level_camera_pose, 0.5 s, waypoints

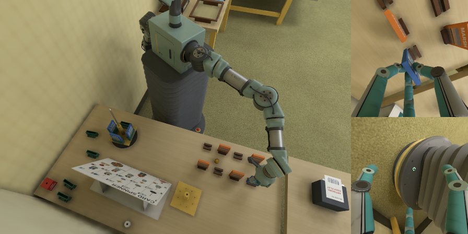R -140 1413 1226, 40 87 -28, 22 -39 -90, 142, tips 0 -82 147, 71 41 147, -71 41 147. L 402 962 227, 0 100 0, 32 0 95, 9, tips 0 15 147, 9 -7 145, -8 -7 146. Base. Camera 1820, -1 85 53, 100 1 0
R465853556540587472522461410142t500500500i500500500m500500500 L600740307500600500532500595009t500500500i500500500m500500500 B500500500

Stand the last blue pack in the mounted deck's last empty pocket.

L575723307501600500569500572000t500490495i499506498m500507498
